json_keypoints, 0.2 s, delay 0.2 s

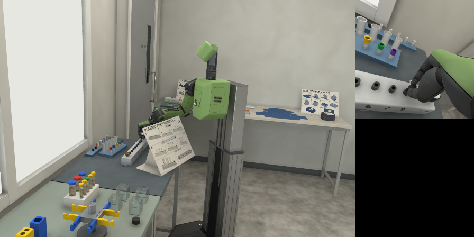R 353 -388 91, 9 -8 -99, 58 -81 12, 2, tips 15 34 124, 16 58 125, 7 45 62, -10 43 56. Base. Camera 1048 1674 803, -41 -87 -25, -91 41 6
{"arm": {"points": [341.5, -378.4, 209.8, 346.3, -379.3, 89.4, 359.1, -397.0, 92.1], "thumb": [15.0, 34.3, 124.1], "index": [16.0, 57.6, 125.5], "middle": [6.6, 44.9, 62.5], "ring": [-10.1, 43.1, 55.5]}, "base": [0.0, 0.0, 0.000]}

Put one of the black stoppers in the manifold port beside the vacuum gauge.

{"arm": {"points": [341.1, -379.6, 201.6, 346.5, -380.9, 81.3, 358.9, -396.5, 83.7], "thumb": [16.2, 46.6, 120.1], "index": [18.1, 44.6, 120.7], "middle": [6.5, 44.9, 62.8], "ring": [-10.1, 42.3, 56.3]}}
